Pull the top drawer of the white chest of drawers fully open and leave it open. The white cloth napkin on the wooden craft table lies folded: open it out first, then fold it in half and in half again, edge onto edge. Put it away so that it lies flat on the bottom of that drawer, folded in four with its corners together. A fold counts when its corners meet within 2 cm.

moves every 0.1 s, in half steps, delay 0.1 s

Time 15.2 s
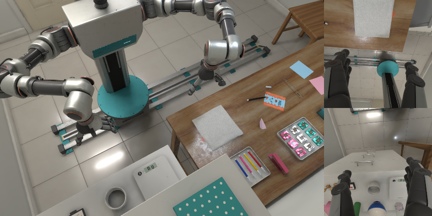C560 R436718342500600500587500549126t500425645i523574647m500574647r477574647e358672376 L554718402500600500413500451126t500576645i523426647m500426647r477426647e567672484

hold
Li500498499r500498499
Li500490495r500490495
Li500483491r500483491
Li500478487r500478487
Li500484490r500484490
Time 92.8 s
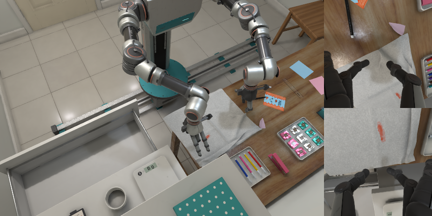C560 R540756356505600492549491413040t500470645i523603629m500528647r477603629e474692418 L614757399515598488506487401040t500530645i523398629m500472647r477400631e614692488

R513500481487500493500e494498501 L509500488498532483500
R513500481487500493500 L509502488498530483500
R513500481487500493500 L509502488498530485500
R511500480487500493500 L509502488498532485500
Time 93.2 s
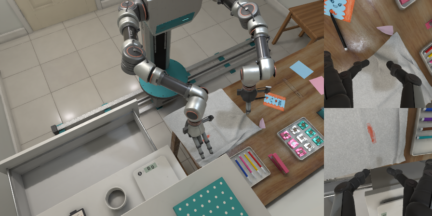C560 R543756351511598482548479415040t500470645i523603629m500528647r477603629e473692418 L617757396525595481477486404040t500530645i523398629m500472647r477400631e614690488

R513500481487500493500 L509502488498532485500e502488500
R513500481487500493500 L509500488498530485500
R511502480487500493500 L509500488498532483500
R511502480485500492500 L511502488498532483500
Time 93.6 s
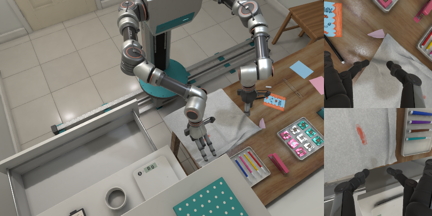C560 R546756346516595473547469417040t500470645i523603629m500528647r477603629e472693418 L619757393530591473454489412040t500530645i523398629m500472647r477400631e614688489

R513500481485500492500 L509502488498532485500
R513500481487500493500 L509500488498530485500
R513500481487500493500 L511500488498530483500
R513500481487500493500 L511502488498532483500
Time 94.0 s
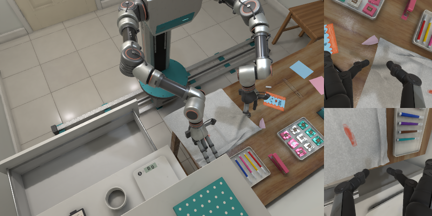C560 R549756342521591464545458421040t500470645i523603629m500528647r477603629e471695418 L621758390534587464433495426040t500530645i523398629m500472647r477400631e616687490

R513500481487500493500 L509502488498532485500
R515500481487500493500 L511500488498532485500
R513500481487500493500e502500500 L511500488498532485500
R513500481487500495500e501500502 L511502488498532485500
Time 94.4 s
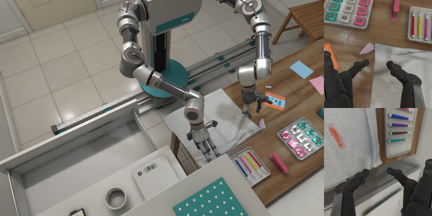C560 R552756337526586455542449425040t500470645i523603629m500528647r477603629e471697418 L623758387534582454417504445040t500530645i523398629m500472647r477400631e619686492

R513500483487500495500 L511502488498530483500
R511504482489500493500 L511502488498530483500
R509502482489500493500 L509502488498532485500
R510502484489500493500 L511502488498532485500
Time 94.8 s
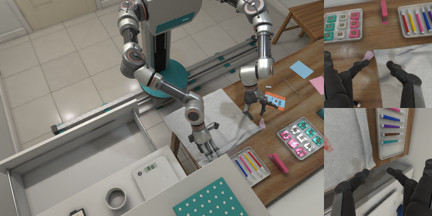C560 R555756333529580448539440430040t500470645i523603629m500528647r477603629e472698418 L626758385532577446407515466040t500530645i523398629m500472647r477400631e622687494

R510504486491500496500 L513502489498532485500
R510506486491500496500 L511502488498532485500
R510506486491500496500 L511502488498532485500
R508508485491500496500 L511500488498530485500
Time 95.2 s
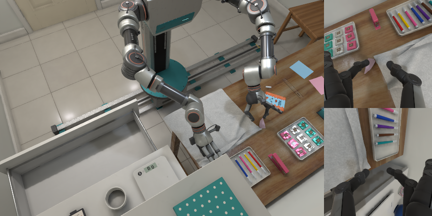C560 R557757330532575442537434435040t500470645i523603629m500528647r477603629e473700418 L628758382527573437404526489040t500530645i523398629m500472647r477400631e626689496

R508512485493500496500 L511500488498530485500
R507514487 L511504488499528485500
R506516491497500497500 L512510486499524487500
R506518493 L510520486498520491500
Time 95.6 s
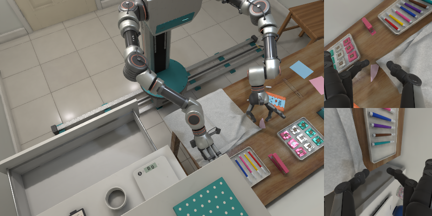C560 R559759327534572439535430438040t500470645i523603629m500528647r477603629e475704418 L630759379520570431408537510040t500530645i523398629m500472647r477400631e630693497

R501518494 L512530486498516493500
R501514494 L510536486499510496500
R503514497 L507538487
R502518499 L502532492
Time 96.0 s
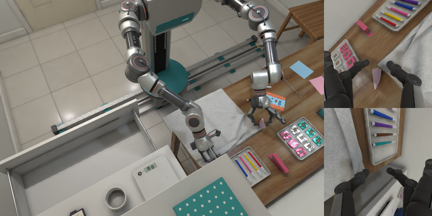C560 R560763325535570438534429438040t500470645i523603629m500528647r477603629e477707418 L633764376516569429412542521040t500530645i523398629m500472647r477400631e631702497

R500526500 L500526498
R500528500 L500524500
R500526500 L500522500
R500516500 L500514500
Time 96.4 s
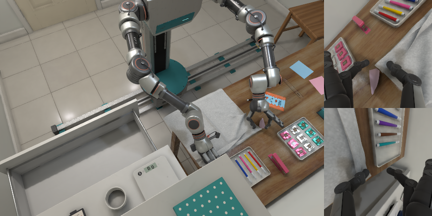C560 R560768325535570438534429439040t500470645i523603629m500528647r477603629e478710418 L633771375515568429412542521040t500530645i523398629m500472647r477400631e629707496

hold
R504504493 L506508493t500502501
R505504489t500498501 L510508486498500500500t500503501
R507504487 L511508482
